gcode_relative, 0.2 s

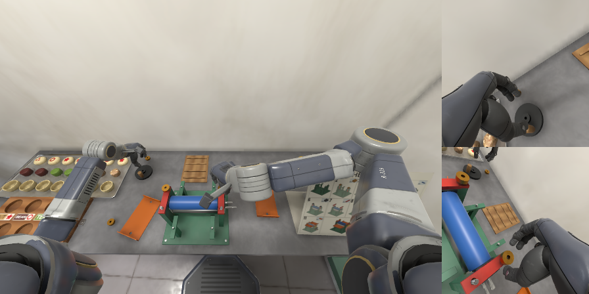R 360 0 1045, 2 -2 -100, 86 50 1, 38, tips 15 20 124, 24 72 125, 6 73 125, -10 40 66, -22 40 59. L 538 387 954, 0 0 -100, -100 -6 0, 44, tips 15 -18 124, 23 -77 125, 6 -77 125, -10 -41 66, -21 -39 60. Base. Head 0 48. Camera 112 1 1528, 67 0 -75, 0 -100 0

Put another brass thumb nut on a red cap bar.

T1 G91 G1 X0.0 Y0.0 Z0.0 A0.0 B0.0 C0.0 S37.9
T1 M100 (little) 0.8 -1.1 0.6
T2 G91 G1 X24.1 Y24.3 Z-18.2 A-0.4 B0.4 C12.6 S44.3
